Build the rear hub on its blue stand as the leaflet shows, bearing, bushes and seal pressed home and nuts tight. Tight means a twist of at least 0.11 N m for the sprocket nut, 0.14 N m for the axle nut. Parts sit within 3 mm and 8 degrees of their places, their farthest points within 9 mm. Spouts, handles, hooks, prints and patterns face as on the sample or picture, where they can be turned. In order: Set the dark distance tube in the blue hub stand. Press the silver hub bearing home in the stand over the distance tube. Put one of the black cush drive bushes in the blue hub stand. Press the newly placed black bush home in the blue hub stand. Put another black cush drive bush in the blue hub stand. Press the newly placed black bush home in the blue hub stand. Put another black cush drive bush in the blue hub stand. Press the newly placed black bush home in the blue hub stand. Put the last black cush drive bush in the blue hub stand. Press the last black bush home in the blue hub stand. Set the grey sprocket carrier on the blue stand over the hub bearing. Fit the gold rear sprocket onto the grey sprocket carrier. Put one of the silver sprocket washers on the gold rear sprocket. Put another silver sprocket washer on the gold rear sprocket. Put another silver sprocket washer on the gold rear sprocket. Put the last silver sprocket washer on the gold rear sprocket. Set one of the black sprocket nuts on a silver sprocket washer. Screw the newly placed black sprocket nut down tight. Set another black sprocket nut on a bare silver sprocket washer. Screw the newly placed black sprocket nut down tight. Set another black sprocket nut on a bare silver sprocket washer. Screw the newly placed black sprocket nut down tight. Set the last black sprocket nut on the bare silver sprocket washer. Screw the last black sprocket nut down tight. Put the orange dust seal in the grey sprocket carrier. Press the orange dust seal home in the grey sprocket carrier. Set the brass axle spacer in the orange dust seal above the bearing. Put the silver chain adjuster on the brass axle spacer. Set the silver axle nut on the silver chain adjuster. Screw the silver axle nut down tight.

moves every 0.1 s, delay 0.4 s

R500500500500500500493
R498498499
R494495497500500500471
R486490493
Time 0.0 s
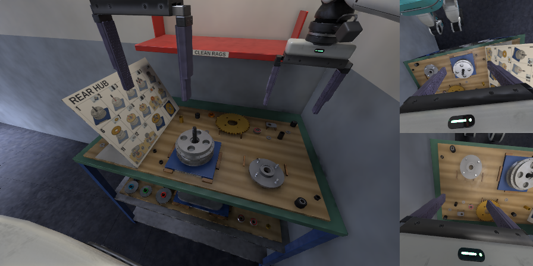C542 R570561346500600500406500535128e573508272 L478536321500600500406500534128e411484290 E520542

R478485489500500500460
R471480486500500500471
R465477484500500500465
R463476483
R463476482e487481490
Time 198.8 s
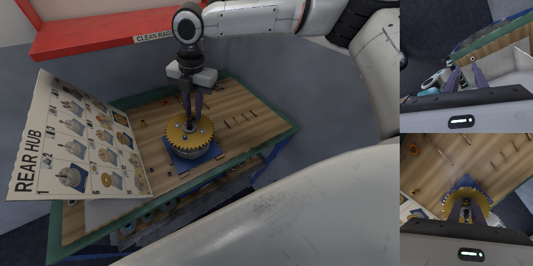C552 R496592338500600500591500458026e569517324 L394572267510599501485500599036e370525196 E476552

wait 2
R500500500500514500500
R500500500500529500500
R500500500500540500500e499495499
R500500500500548500500
R500500500500551500500e499493498
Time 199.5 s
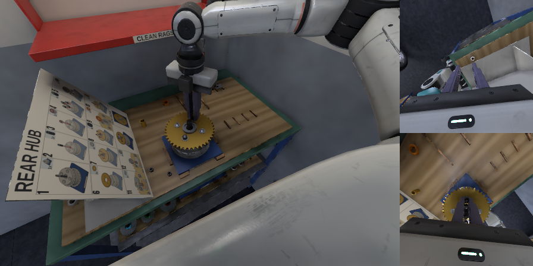C552 R496592338500600500589500455013e569517324 L394572267510599501485500599036e370525196 E476552

R500500500500552500500
R500500500500552500500e499492498
R500500500500552500500
R500500500500552500500
R500500500500552500500e498493498
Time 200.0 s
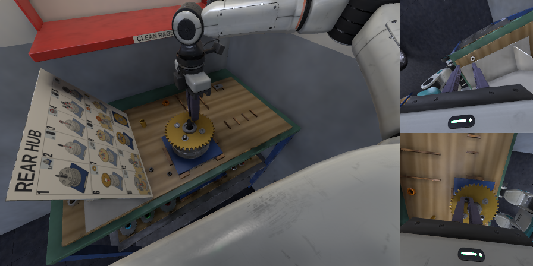C552 R496591338500600500525500403013e569514324 L394572267510599501485500599036e371525196 E476552

R500500500500552500500
R500500500500552500500e498493498
R500500500500553500500
R500500500500551500500e498492497
R500500500500543500500
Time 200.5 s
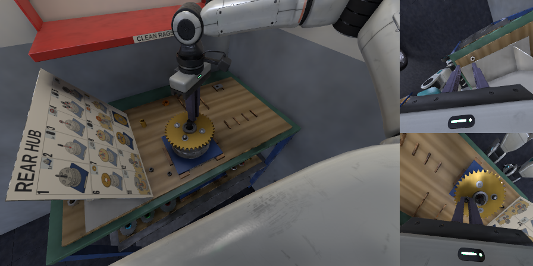C552 R496592338500600500432500427013e568510323 L394572267510599501485500599036e370525196 E476552

R500500500500533500500
R500500500500519500500
hold
R500500500500502500500
hold
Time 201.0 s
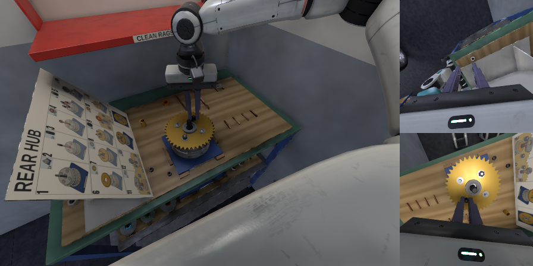C552 R496592338500600500400500508013e567507322 L394572267510599501485500599036e371525196 E476552

R500500500500501500510
R500500500500501500508
hold
hold
hold
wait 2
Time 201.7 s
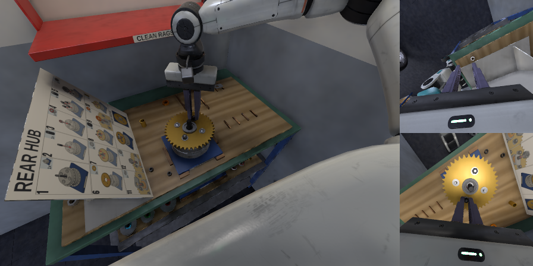C552 R496592338500600500402500518013e567507322 L394572267510599501485500599036e370525196 E476552

hold
R500494500
R499486500500499500500e501492497
R497476496500495501500e501488495
R495471490500489500500e500488495
R491478483500478500500e495492497
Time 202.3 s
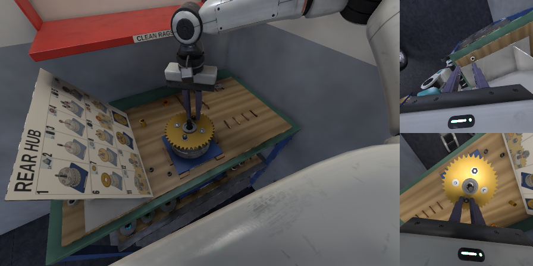C552 R496591338500600500402500519021e567506321 L394572267510599501485500599036e371525196 E476552

R486489477500469500500e491496499
R484497473500466500500e488499501
R484501473500466499500e487501502
R485504474500466500500e486503502
R486507475499466500500e486505502
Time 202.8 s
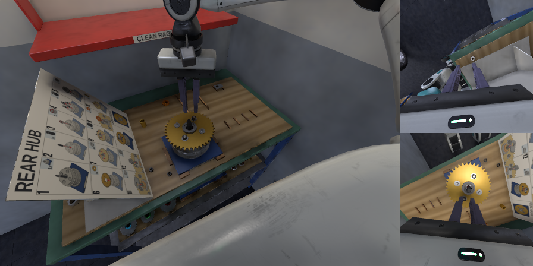C552 R492580333500600500400500494021e565501319 L394572267510599501485500599036e370525196 E476552

R486510475499465500500
R486512476500466500500
R487515477500466500500
R487517478500466500500e483509503
R487518479500466500500e482509502
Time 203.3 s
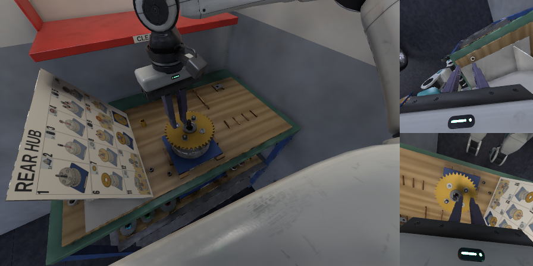C552 R484581318500600500426500433021e557503321 L394572267510599501485500599036e370525196 E476552

R488519479500466500500e482511502
R488522480499468501500e483514502
R490524483499473501500
R494522489500482500500
R496519494500490500500
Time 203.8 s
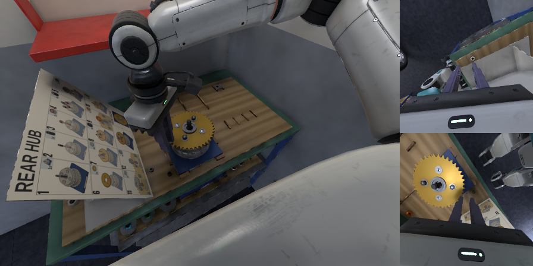C552 R477591306500600501483501401021e547509322 L394572267510599501485500599036e370525196 E476552

R498515497
R500512499500499500500
R500511500
R500511500
R500510500
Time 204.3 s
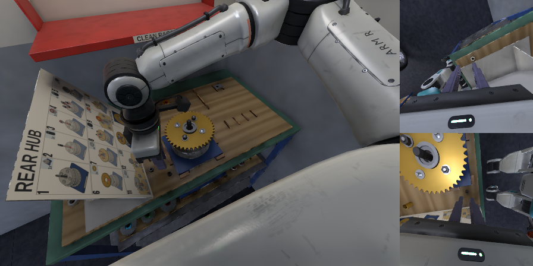C552 R473602299500600500520500402021e541516323 L394572267510599501485500599036e371525196 E476552

R500510500
R500511500
R500511500
R500510500
R500510500e498502500
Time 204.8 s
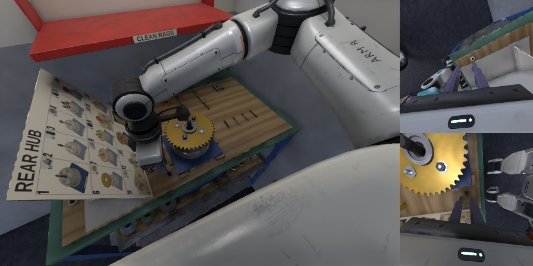C552 R472608299500600500521500402021e540519324 L394572267510599501485500599036e370525196 E476552

R500511500
R500511500
R500511500
R500510501
R500509501
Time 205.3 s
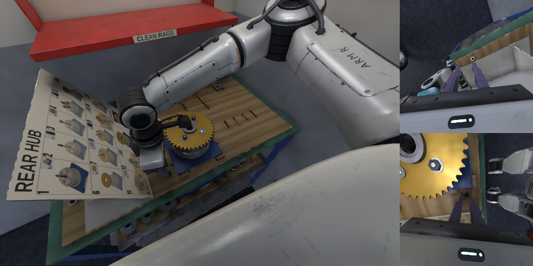C552 R472615299500600500521500402021e538522324 L394572267510599501485500599036e370525196 E476552

R500507500
R500504500
hold
R500500500
hold
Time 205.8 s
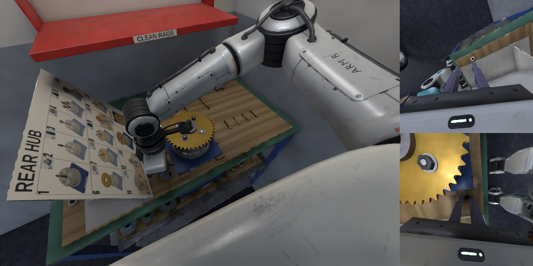C552 R472620299500600500521500402021e538525324 L394572267510599501485500599036e371525196 E476552

hold
R500500500500500500479
hold
hold
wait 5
R500493500
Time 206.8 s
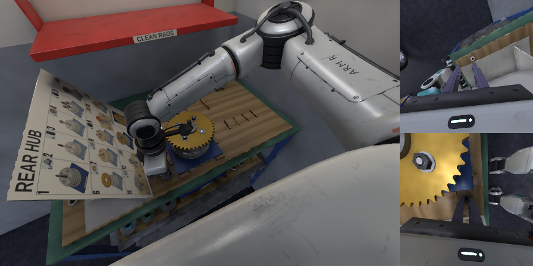C552 R472621299500600500521500402013e538526324 L394572267510599501485500599036e370525196 E476552

R500484500
R500473500
R500463500e507478498
R501458500500497500500e509475497
R503458502500493500500e511478497
R508465506500483500500
R512473509500473499500
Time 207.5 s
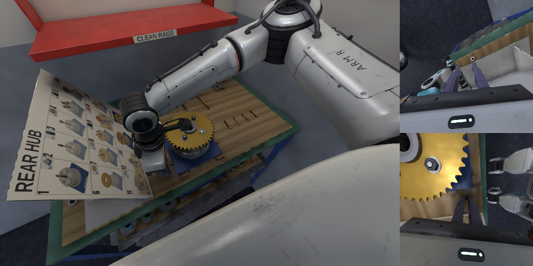C552 R472612299500600500520500402013e540519324 L394572267510599501485500599036e371525196 E476552

R514480511500467499500
R515485511500465500500
R515488511500464500500e520500502
R515489512500464500500e518499501
R516490512500464500500e518502501
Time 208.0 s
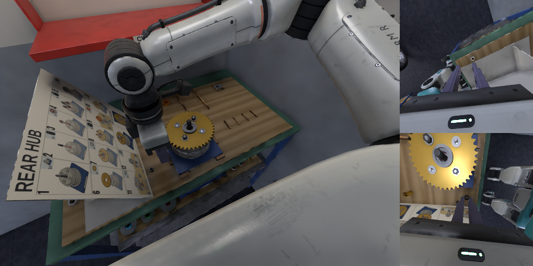C552 R476592302500600500550500414013e549512323 L394572267510599501485500599036e370525196 E476552

R516491512500464500500e518504501
R516492513501464500500e517503500
R516493513501464500500
R516494513500464500500
R517496513500464499500
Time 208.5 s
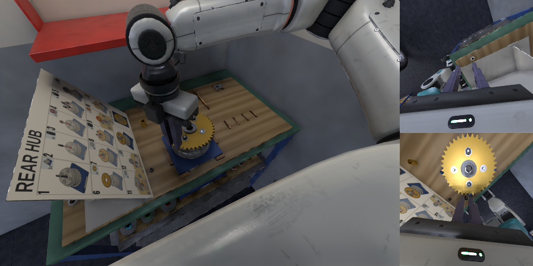C552 R485586308499600500594500466013e560513324 L394572267510599501485500599036e371525196 E476552

R517498513500464499500
R518500513500464500500e519505498
R518500514500464500500e520503497
R518501513501465500500
R516508512501469500500
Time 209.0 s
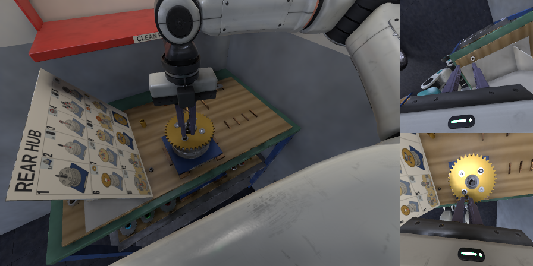C552 R494582316500600500594500534013e570517324 L394572267510599501485500599036e370525196 E476552

R512514510500474500500
R507514506500485499500
R502511502500495500500
hold
R500501500
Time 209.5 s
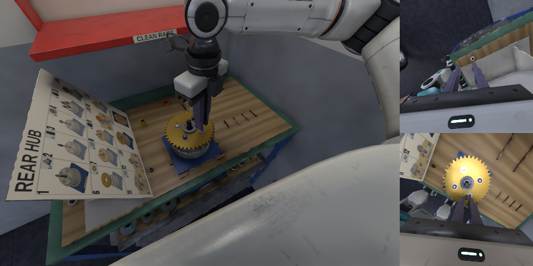C552 R504585323500600500555500583013e580522323 L394572267510599501485500599036e370525196 E476552

hold
R500500500
hold
hold
R500503500
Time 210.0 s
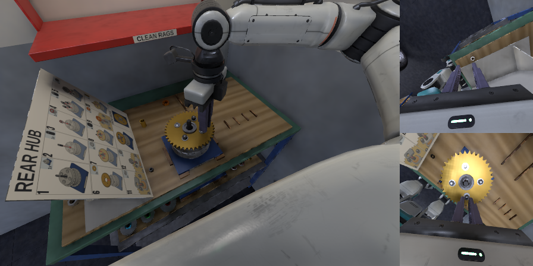C552 R505588324500600500548500588013e580523323 L394572267510599501485500599036e370525196 E476552

R501506500
R501507499
R500506499
R500504500
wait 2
R499501499500514500500
R498501498500530500500e497496500
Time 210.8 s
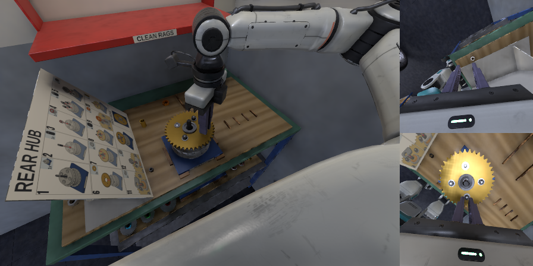C552 R505591324499600500548500588013e581525323 L394572267510599501485500599036e370525196 E476552

R497501498500542500500
R497501498499550500500
R496501499499554500500e496496501
R496501499500555500500e495492500
R496501500500554500500e495494500
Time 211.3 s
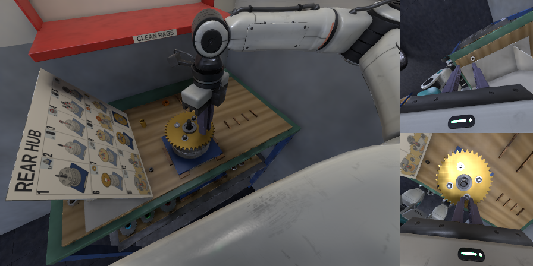C552 R505591323500600500566500575013e580524323 L394572267510599501485500599036e370525196 E476552

R496501501500554500500e494498501
R496501502500554500500e494497501
R497501503500554500500e496495500
R497501504500555500500
R498501504499555500500
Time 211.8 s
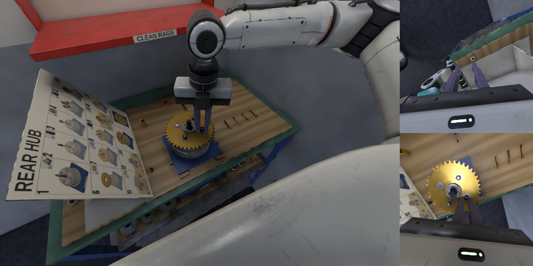C552 R503591322500600500597500475013e578521324 L394572267510599501485500599036e371525196 E476552

R499501504500554500500e500494499
R500502504500554500500e498494499
R501502504500554500500e500496499
R502502504500554500500e501496499
R503502504499554500500e500497499
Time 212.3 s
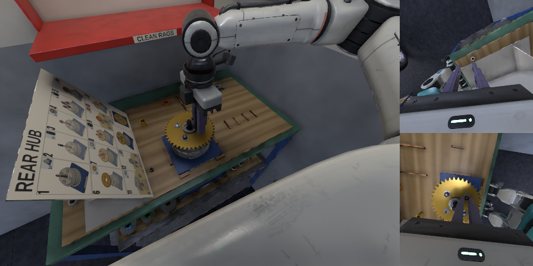C552 R501591324500600500526500404013e576519324 L394572267510599501485500599036e371525196 E476552

R503502503499554500500e503495498
R504502502500554500500
R504502502500554500500
R505502501499554500500
R505502500500554500500e505493497
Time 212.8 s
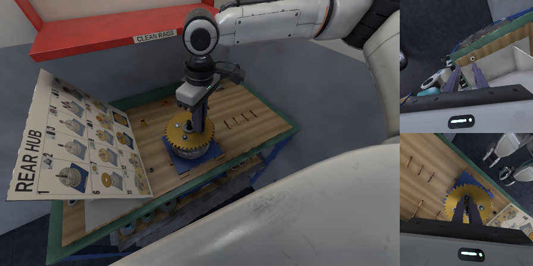C552 R501591326500600500438500422013e576517323 L394572267510599501485500599036e371525196 E476552

R505502499500554500500e503492497
R504502498500554500500e502495498
R504502497500554500500e502495498
R503502497499553500500e503493497
R502502497499546500500
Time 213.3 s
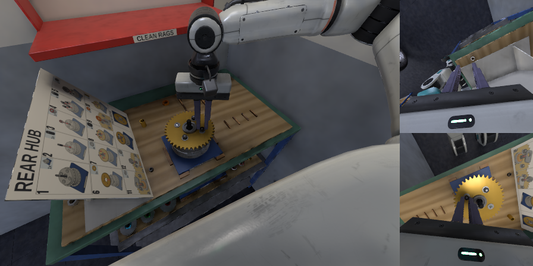C552 R504591327500600500403500524013e578513322 L394572267510599501485500599036e371525196 E476552

R501502497500535500513
R501502498500520500500
hold
R499500500
R499499500500497500500
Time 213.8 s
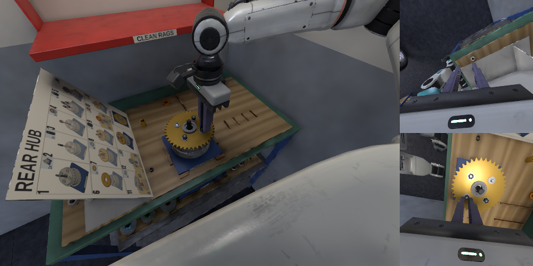C552 R505591326500600500463500593013e579510320 L394572267510599501485500599036e370525196 E476552

R499499500500482500500
R499500500500465500500
R500500500501454500500e500504501
R500500500501448500500
R499500499500446500500
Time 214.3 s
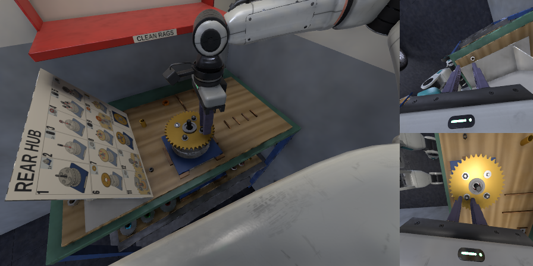C552 R505592325500600500469500595026e579511320 L394572267510599501485500599036e370525196 E476552

R499500499499446500500e499505502
R500500499500446499500
R501500499500446499500
R501501498500446499500e501504501
R501501499500446500500
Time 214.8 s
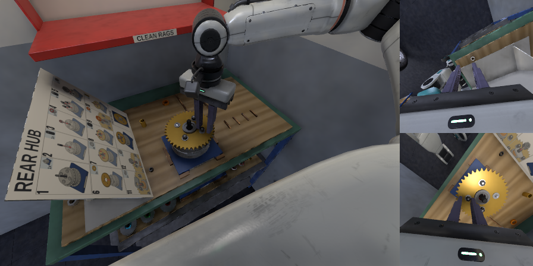C552 R505592325499600500409499541026e580513321 L394572267510599501485500599036e371525196 E476552

R500500499500446500500
R499499500500446500500e499504501
R499500500500446500500
R499500500501446500500
R500500500501446500500e499503501
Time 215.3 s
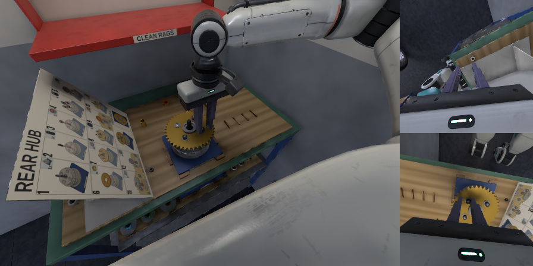C552 R505592325499600500425500434026e580517322 L394572267510599501485500599036e370525196 E476552

R499500500500445499500
R499500500500445500500
R499500500500446500500e499504501
R500500500500446500500
R499500500500446500500e499503501
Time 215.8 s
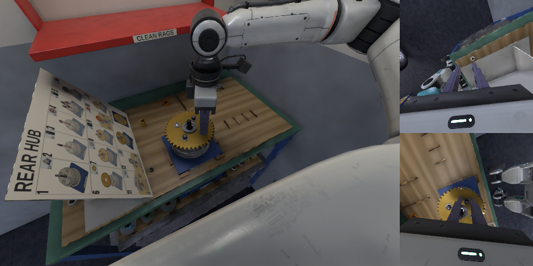C552 R504592325500600500519500402026e579519323 L394572267510599501485500599036e370525196 E476552

R499500500500446500500
R499500499501446500500e500501500
R499500499500446500500
R499499499500447500500
R499500500500451500500
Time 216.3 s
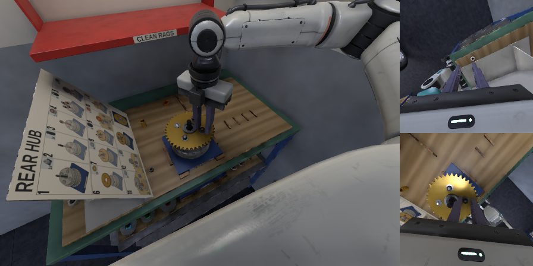C552 R504592325500600500595500467026e579522323 L394572267510599501485500599036e371525196 E476552

R499500500500458500474e501500500
R500500500500476500500
R500500500500492500500
hold
hold
